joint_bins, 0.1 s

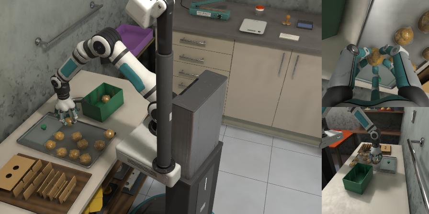R joints -7 42 95 0 43 -66, 624 72 68, 0 0 -100, 29 96 0, 41, tips 0 -28 147, 27 -9 147, 16 22 146, -17 24 147, -27 -9 147. Torso joints 648. Base. Camera -548 920 1223, 45 -65 -62, -82 -57 0

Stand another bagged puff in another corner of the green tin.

128 125 129 127 130 131 42 128 128 128 128 128 128 128 128 128 128 128 128 128 128 128 128 128 128 128
